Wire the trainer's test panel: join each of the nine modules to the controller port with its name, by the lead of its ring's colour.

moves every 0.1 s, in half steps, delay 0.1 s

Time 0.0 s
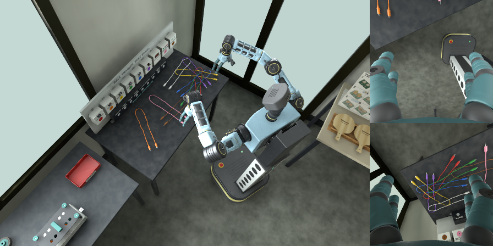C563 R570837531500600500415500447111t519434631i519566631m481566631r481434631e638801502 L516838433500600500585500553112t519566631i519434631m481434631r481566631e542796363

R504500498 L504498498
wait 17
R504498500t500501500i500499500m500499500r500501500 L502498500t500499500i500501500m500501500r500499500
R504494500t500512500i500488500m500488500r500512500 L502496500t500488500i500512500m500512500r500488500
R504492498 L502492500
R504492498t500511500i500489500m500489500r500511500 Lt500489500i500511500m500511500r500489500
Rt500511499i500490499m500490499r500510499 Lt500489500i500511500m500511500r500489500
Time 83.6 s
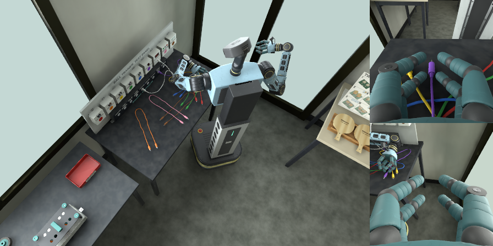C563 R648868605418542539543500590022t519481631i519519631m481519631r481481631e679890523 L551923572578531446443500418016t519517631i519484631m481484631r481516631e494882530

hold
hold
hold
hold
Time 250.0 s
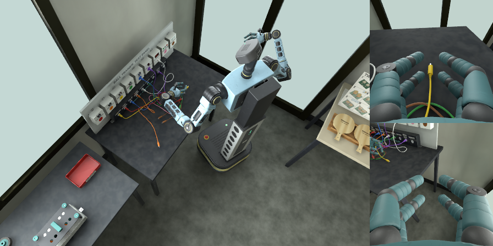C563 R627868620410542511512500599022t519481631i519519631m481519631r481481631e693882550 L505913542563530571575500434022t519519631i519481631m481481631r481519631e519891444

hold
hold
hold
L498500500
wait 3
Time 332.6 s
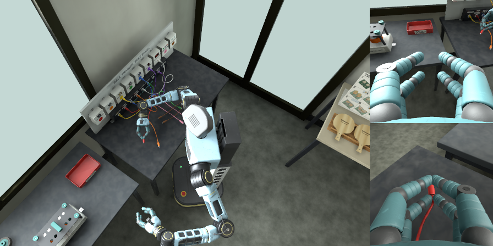C563 R435906431500553415400501500000t519496630i519506631m481510632r481494631e506881505 L448868300435542563570500572021t519519631i519481631m481481631r481519631e557861282

R484466499522548497500
R482468499522548497500
R480468499520550495500
R478470501518550495500
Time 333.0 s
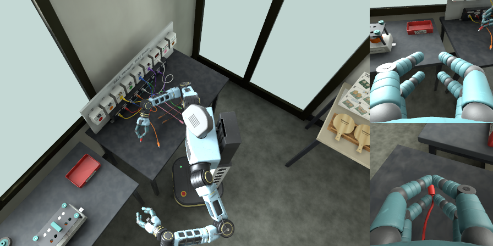C563 R432902431480564425403500526000t519496630i519506631m481510632r481494631e508876510 L448868300435542563570500572021t519519631i519481631m481481631r481519631e557861282

R478470501515552493500
R476470502512552495500
R476470504508552495500
R476472504506552496500
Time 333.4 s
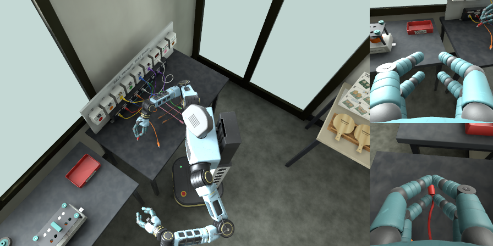C563 R428898431464571439414500551000t519496630i519506631m481510632r481494631e507873511 L448868300435542563570500572021t519519631i519481631m481481631r481519631e557861282

R474472506504554496500
R474474506502554500500
R473474508498554502500
R473476508496554506500
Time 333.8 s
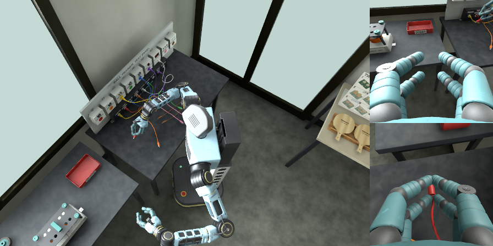C563 R423894432450573453431500572000t519496630i519506631m481510632r481494631e504875509 L448868300435542563570500572021t519519631i519481631m481481631r481519631e557861282

R475476508493554508500
R475476508493552512500
R475478508493552514500
R475480510493550518500
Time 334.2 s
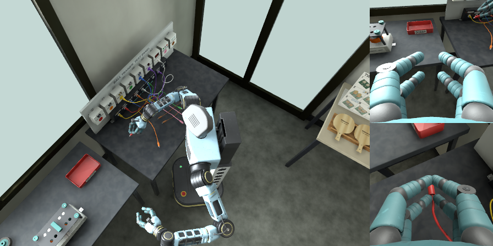C563 R419890434436569467454500589000t519496630i519506631m481510632r481494631e502881504 L448868300435542563570500572021t519519631i519481631m481481631r481519631e557861282

R475480508493550520500
R477480508494550524500
R477482508496548524500e493534451
R477482508496548526500e491532449
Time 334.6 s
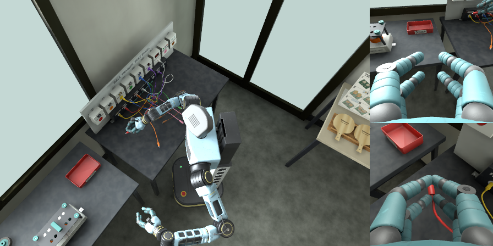C563 R414887436423561483479500598000t519496630i519506631m481510632r481494631e502887498 L448868300435542563570500572021t519519631i519481631m481481631r481519631e557861282

R475484508498546526500
R474484506500546528500
R474484506502546528500
R472486504502548526500
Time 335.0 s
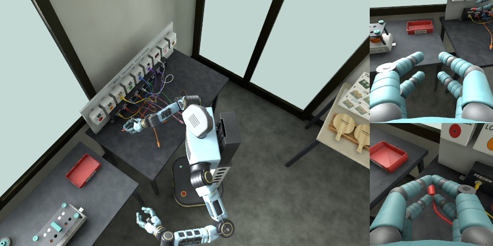C563 R410884437413550503504500600000t519496630i519506631m481510632r481494631e500892490 L448868300435542563570500572021t519519631i519481631m481481631r481519631e557861282

R470486506504548526500
R468486506506548524500e463516431
R464484506508548525500e456508433
R460482505509548521500e449502430
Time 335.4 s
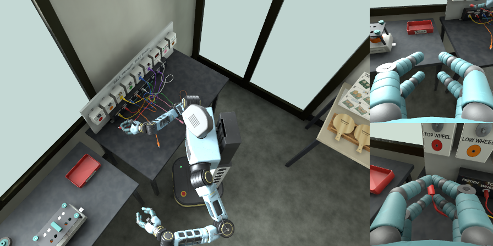C563 R405882439411538527529500596000t519496630i519506631m481510632r481494631e497896479 L448868300435542563570500572021t519519631i519481631m481481631r481519631e557861282

R456480505509546519500
R453478507507540515500
R455480507505532510500
R468484506
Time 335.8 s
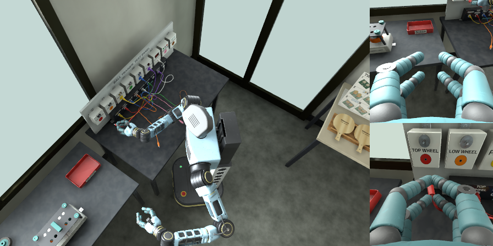C563 R398879440417528549551500586000t519496630i519506631m481510632r481494631e489895468 L448868300435542563570500572021t519519631i519481631m481481631r481519631e557861282

R482490505502512502500
hold
R500498502500502500500
hold
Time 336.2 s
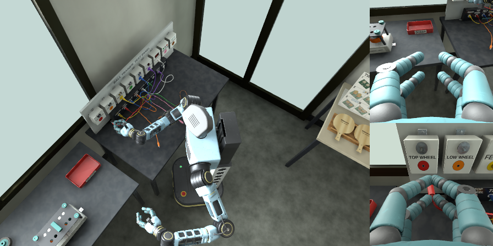C563 R395878441420526555557499582000t519496630i519506631m481510632r481494631e484894464 L448868300435542563570500572021t519519631i519481631m481481631r481519631e557861282

hold
R490500501
R480502501498502500500
R466504500498506500500
R460504499500508500500
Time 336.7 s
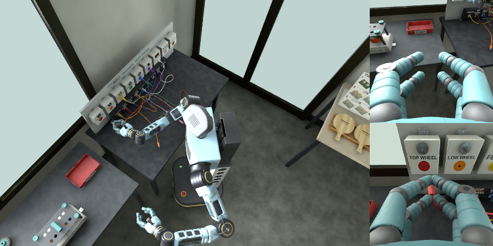C563 R393878441421526555557500582000t519496630i519506631m481510632r481494631e484894463 L448868300435542563570500572021t519519631i519481631m481481631r481519631e557861282

R456504501500508500500
R456504505500508500500
R459504509e471484488
R467500514500506500500e476486496
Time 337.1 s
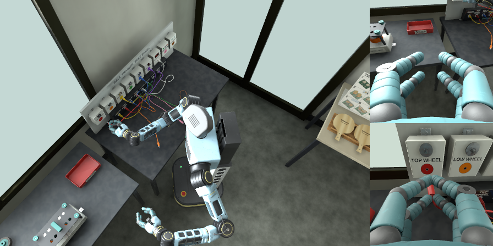C563 R386879441423526559561499580000t519496630i519506631m481510632r481494631e480892459 L448868300435542563570500572021t519519631i519481631m481481631r481519631e557861282

R477500512
hold
R496498504498500502500
hold
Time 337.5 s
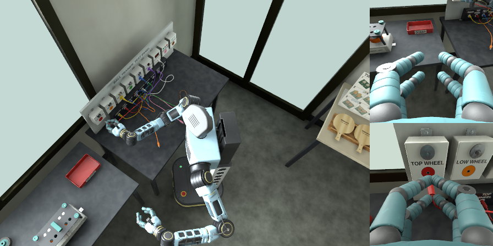C563 R382879443425526560562499578000t519496630i519506631m481510632r481494631e477890459 L448868300435542563570500572021t519519631i519481631m481481631r481519631e557861282

hold
hold
Rt500491500i500503499m500477488r500521488
Rt500489500i500505499
Rt500488500
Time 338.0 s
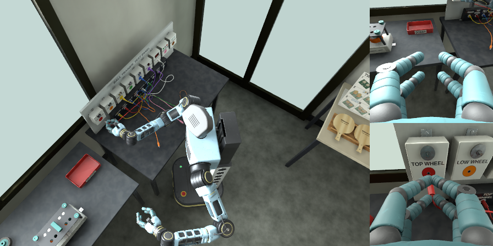C563 R382879443424526560562500579000t519495630i519505630m481510632r481494631e477890459 L448868300435542563570500572021t519519631i519481631m481481631r481519631e557861282

Rt500487501i500507500
Ri500509501
Ri500509501m500482492r500517491
Ri500510501
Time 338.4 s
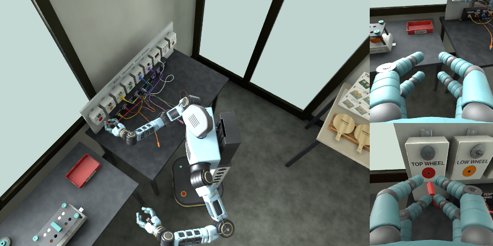C563 R382879442424526560562500579017t519479631i519513630m481510632r481494631e477890459 L448868300435542563570500572021t519519631i519481631m481481631r481519631e557861282

hold
hold
hold
R492498505496510494500
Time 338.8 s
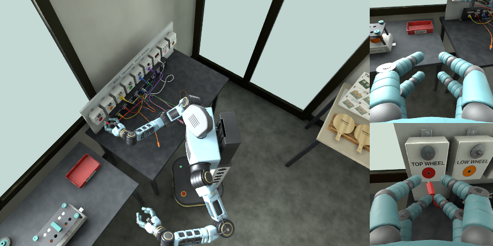C563 R382879442424526560562500579028t519477631i519522631m481511633r481494631e477890459 L448868300435542563570500572021t519519631i519481631m481481631r481519631e557861282

R479496509491518487500
R471496512489524483500
R469496512487524483500
hold
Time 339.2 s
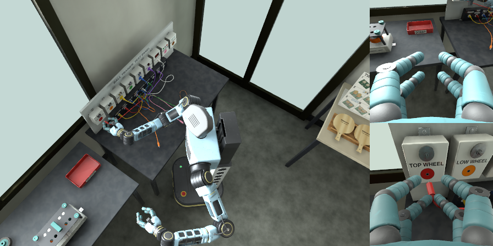C563 R380879444430531564567499574029t519477631i519523631m481511633r481494631e473888455 L448868300435542563570500572021t519519631i519481631m481481631r481519631e557861282

R490496505
R498498504496504496500
hold
hold
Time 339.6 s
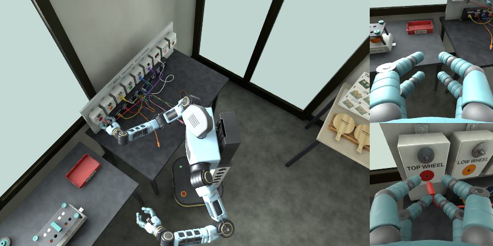C563 R377879445436537567572498569029t519477631i519523631m481512633r481495631e470884451 L448868300435542563570500572021t519519631i519481631m481481631r481519631e557861282

hold
R500498500500502502500
R500498500500504502500
R496498500
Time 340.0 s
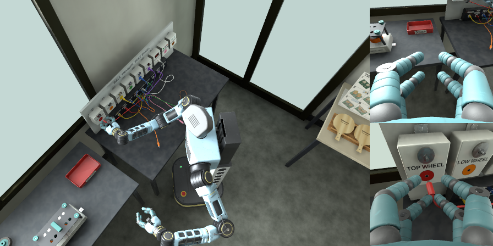C563 R377879445437538568573498569029t519477631i519523631m481512633r481495631e469884451 L448868300435542563570500572021t519519631i519481631m481481631r481519631e557861282

R494498504500504502500
R487498507
R485498511
R485498511500502500500
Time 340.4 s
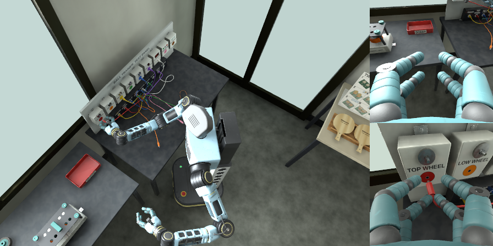C563 R375879445438537569574498567029t519477631i519523631m481512633r481495631e468883450 L448868300435542563570500572021t519519631i519481631m481481631r481519631e557861282

R489498509
R491498509
R493498508
hold
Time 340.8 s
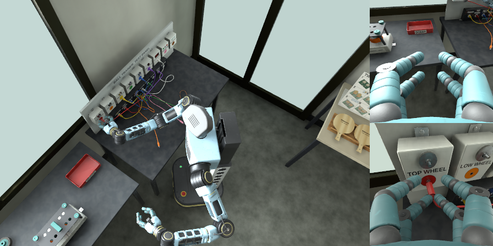C563 R373879447438537570574498567029t519477631i519523631m481512633r481495631e467882450 L448868300435542563570500572021t519519631i519481631m481481631r481519631e557861282

hold
hold
hold
R495500508500486502500
R491500511500474502500
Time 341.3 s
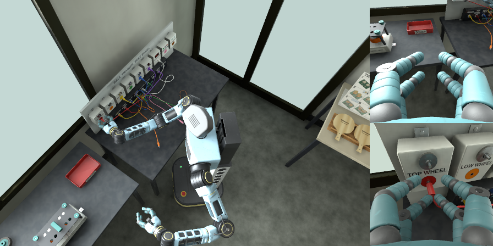C563 R373879447439537569574498567029t519477631i519523631m481512633r481495630e467882450 L448868300435542563570500572021t519519631i519481631m481481631r481519631e557861282

R489502515500462502500
R487502515500460502500
R485502517500470502500
R481502517
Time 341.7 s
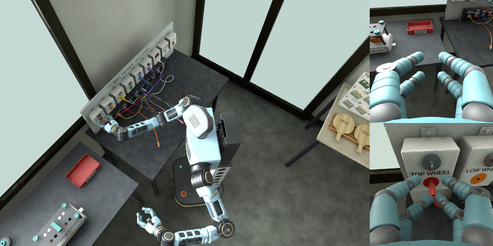C563 R372879447429538559563498577029t519477631i519523631m481513633r481496630e470885456 L449868300435542563570500572021t519519631i519481631m481481631r481519631e557861282

R479504517
R475508518e495492516
Rm500483494r500512494
R479506515m500487495
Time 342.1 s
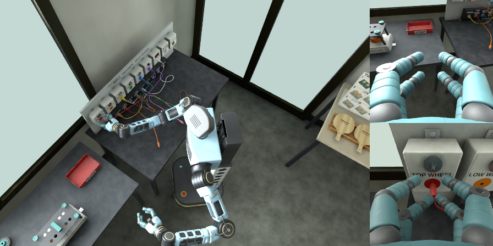C563 R372879448425538554558498582029t519477631i519523631m481514633r481497629e472886458 L449868300435542563570500572021t519519631i519481631m481481631r481519631e557861282

R496500504502498502500m500487496
R508494497
R510494495
hold
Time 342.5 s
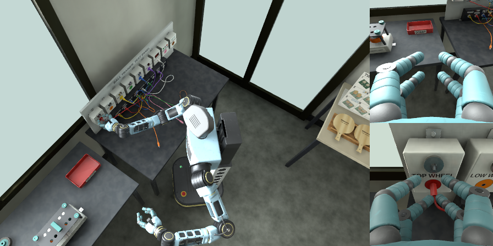C563 R371879448425538554557498582029t519477631i519523631m481514633r481497629e471886459 L449868300435542563570500572021t519519631i519481631m481481631r481519631e557861282

Rm500489496
hold
Rm500488496
Rr500507496
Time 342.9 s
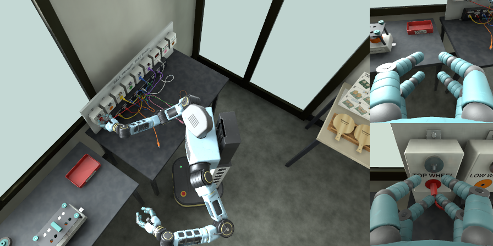C563 R372878448424537554557498582029t519477631i519523631m481514633r481500628e472886459 L448868300435542563570500572021t519519631i519481631m481481631r481519631e557861282

Rm499490497r500504498
Rt500504500i500496500m500507498r500484503
Rm500509498r500472504
R506498498i500497500m500510497r500470503
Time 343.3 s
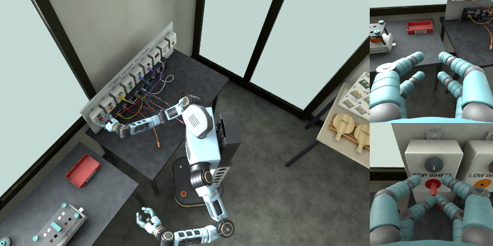C563 R372878448424537554557498582027t519478631i519522631m481513632r481500627e472886459 L448868300435542563570500572021t519519631i519481631m481481631r481519631e557861282

R525490488m500505499r500487501
R548480477498498500500m500501500r500499500
R574476471496488500500m500498501r500505500
R590474472494478498500e544532525
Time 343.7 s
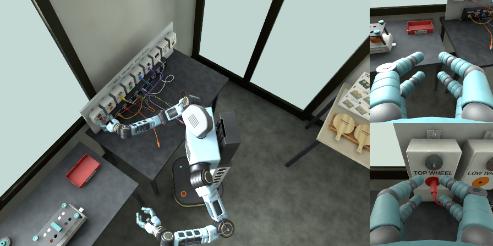C563 R375877446424537553557498582021t519481631i519519631m481521630r481477631e473887459 L448868300435542563570500572021t519519631i519481631m481481631r481519631e557861282

R594480480488468495500e555534542
R589486492484462493500e559532550
R578490499481458489500e559526552
R570494505479458487500e555520550
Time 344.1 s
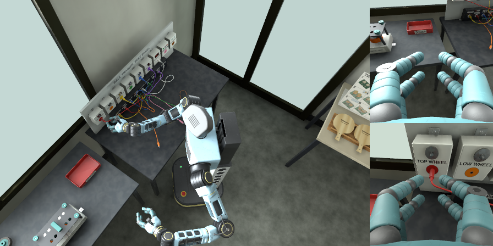C563 R388874442418541540544502590021t519481631i519519631m481519631r481480631e481892464 L448868300435542563570500571021t519519631i519481631m481481631r481519631e557861282

R562494506477456484500e549514547
R556496508477458482500
R552498508477456482500
R547500509477458480500
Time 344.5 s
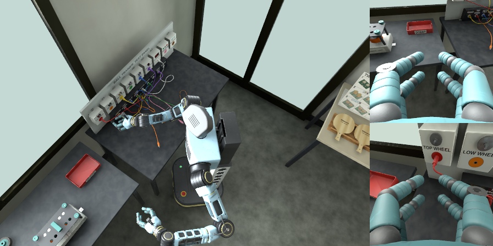C563 R398874442415551516524510597021t519481631i519519631m481519631r481481631e489895471 L448868300435542563570500571021t519519631i519481631m481481631r481519631e557861282

R546502507479456481500
R544502507481456479500
R542506507483456479500
R540506507483456479500
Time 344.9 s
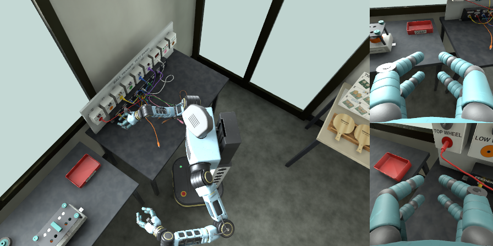C563 R405875442420560490503520598021t519481631i519519631m481519631r481481631e494896476 L448868300435542563570500571021t519519631i519481631m481481631r481519631e557861282

R540510507485456479500e510494525
R540512505487454479500
R540514505489452479500
R540516503491452481500
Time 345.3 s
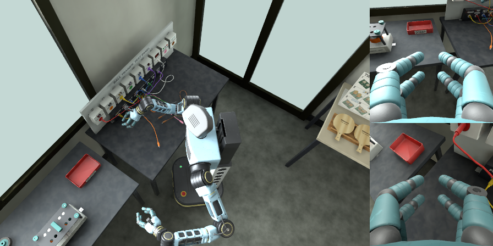C563 R411876442432566468483528594021t519481631i519519631m481519631r481481631e496895479 L448868300435542563570500572021t519519631i519481631m481481631r481519631e557861282

R540516501493450483500
R542518501495450486500
R542520501497450490500
R544524501496448494500e516490531
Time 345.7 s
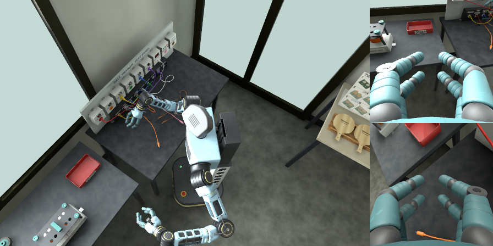C563 R417879442450570450462534586021t519481631i519519631m481519631r481481631e497894482 L448868300435542563570500572021t519519631i519481631m481481631r481519631e557861282

R546528501498448500500e525486542
R546530499498448504500e531488538
R548532499497450510500
R548532499495452514500
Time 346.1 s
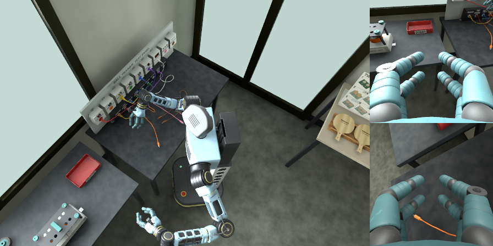C563 R424883441466570438440535572021t519481631i519519631m481519631r481481631e500893487 L448868300435542563570500572021t519519631i519481631m481481631r481519631e557861282

R548534501495454520500
R548534501493456522500
R548534503490456525500
R548534503486458527500
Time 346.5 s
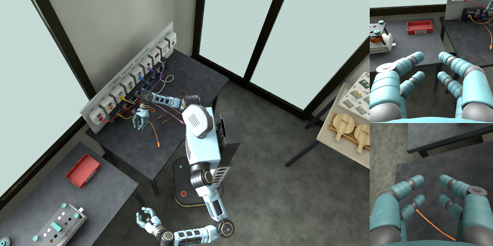C563 R431888441477566429422531554021t519481631i519519631m481519631r481481631e508894489 L448868300435542563570500572021t519519631i519481631m481481631r481519631e557861282

R548534503484460527500
R548534503482460527500
R548534505480460527500
R548534505478460527500
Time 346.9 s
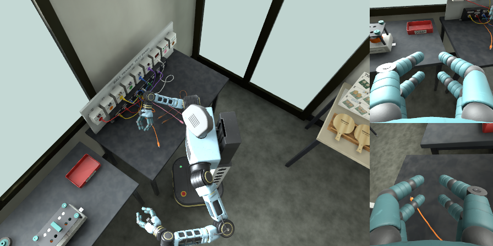C563 R439893441485558420408522533021t519481631i519519631m481519631r481481631e516895487 L448868300435542563570500572021t519519631i519481631m481481631r481519631e557861282

R548536505476460524500e534498500
R548538505474460522500e527492512
R548542503475460520500e521490515
R548548501475458518500e513488521
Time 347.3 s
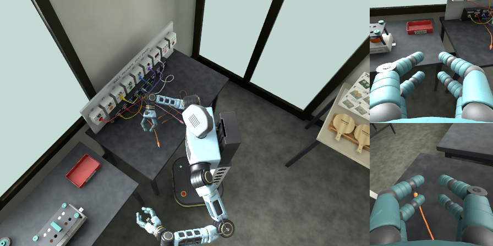C563 R446899441496546411401511511021t519481631i519519631m481519631r481481631e522895486 L448868300435542563570500572021t519519631i519481631m481481631r481519631e557861282

R546554497477458514500e502486526
R545558493479458513500e492484532
R537560486485464507500e484484529
R527556482490472505500e481492519
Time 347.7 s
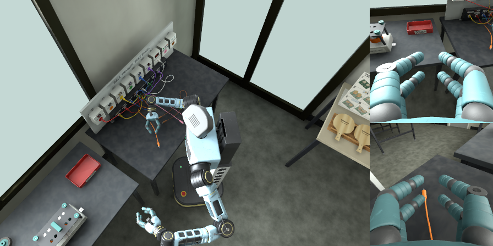C563 R454906441513534407401503487021t519481631i519519631m481519631r481481631e523893490 L448868300435542563570500572021t519519631i519481631m481481631r481519631e557861282

R517540485496482502500
hold
R504508496
hold
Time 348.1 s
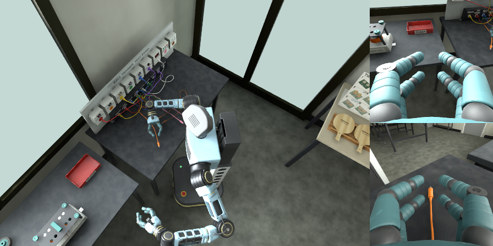C563 R457913438524531408403500475021t519481631i519519631m481519631r481481631e520892492 L448868300435542563570500572021t519519631i519481631m481481631r481519631e557861282

hold
R502502498m500499500
R503514492t500502500i500496499m500495499r500504499
R505528484t500509497i500485495m500485495r500515495
R508540476t500503499i500494498m500494498r500506498
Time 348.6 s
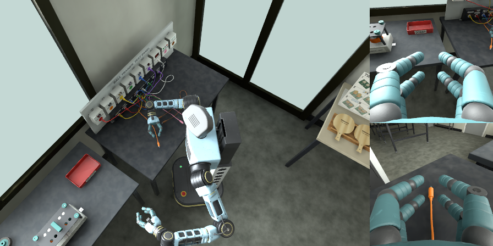C563 R457914438524531408403500475020t519482631i519519631m481518631r481481631e520892492 L448868300435542563570500572021t519519631i519481631m481481631r481519631e557861282

R510546475500498500500t500511496i500484494m500484493r500516494
R510544475t500496502i500506503m500507503r500494503
R509538479
R507532482
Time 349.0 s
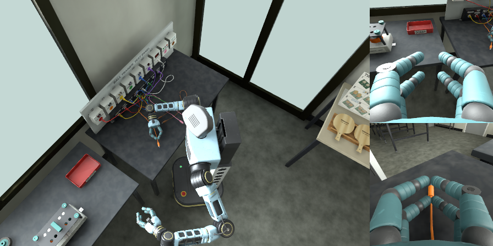C563 R458921434525531408403500474000t519490628i519506627m481507627r481492628e520894490 L448868300435542563570500572021t519519631i519481631m481481631r481519631e557861282

R505526488
hold
R502510496m500501500
Ri500501500
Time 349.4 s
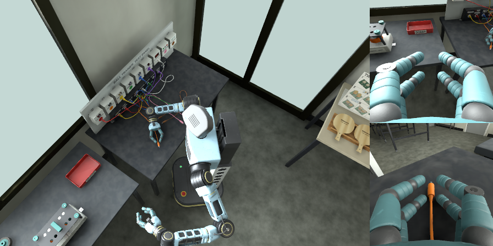C563 R459925432525531408404500474016t519483631i519516631m481516631r481484631e520895488 L448868300435542563570500572021t519519631i519481631m481481631r481519631e557861282

Rm500501500r500499500
hold
Rm500501500
Rt500505500i500495500m500496500r500504500
hold
Rt500505500i500495500
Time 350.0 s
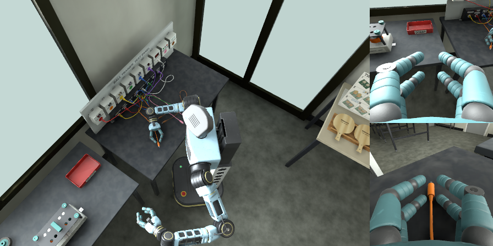C563 R459925431525531408404500474013t519485631i519515631m481516631r481484631e520895488 L448868300435542563570500572021t519519631i519481631m481481631r481519631e557861282

Rt500505500i500495500m500495500r500505500
Rt500505500i500495500m500494500r500505500
Rt500505500i500495500r500506500
Rt500505500i500495500m500493499r500507499
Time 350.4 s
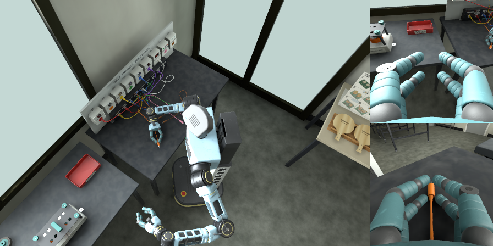C563 R459925431525531408404500474001t519492631i519509631m481513632r481486632e520895488 L448868300435542563570500572021t519519631i519481631m481481631r481519631e557861282

Ri500496500m500493499r500507499
Rm500493499r500508499
Rm500494499
Rt500503499i500495498m500495498r500505498
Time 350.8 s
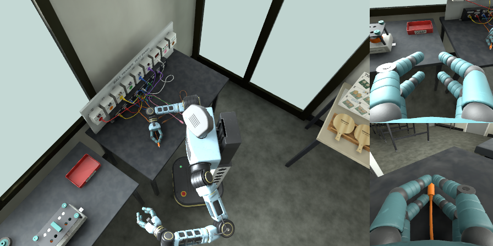C563 R459925431525531408404500474000t519494632i519507632m481509632r481489633e520895488 L449868300435542563570500572021t519519631i519481631m481481631r481519631e557861282

R500504500t500505498i500493497m500493497r500507496
Rm500494497
hold
Rt500504498
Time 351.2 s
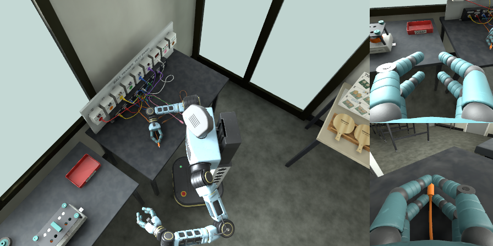C563 R459925431525531408404500474000t519495632i519507632m481508631r481488632e520895488 L448868300435542563570500572021t519519631i519481631m481481631r481519631e557861282

hold
Rt500503498i500494497
R500498502
R500476502
R496448504
R483414511t500507497i500489495m500489495r500512495
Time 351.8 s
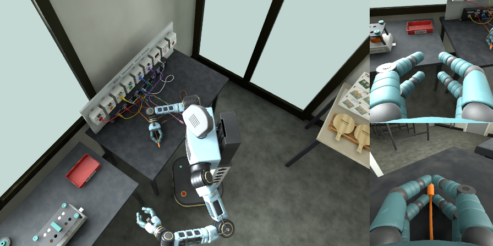C563 R459925431525531408403500474000t519494631i519506631m481508631r481489631e520895488 L448868300435542563570500572021t519519631i519481631m481481631r481519631e557861282

R467394518t500515492i500477486m500477487r500524487
R442388530t500522486i500467477m500467478r500534478
R423392539498502500500t500522487i500467477m500468478e423472537
R413406544500508500500e425468539
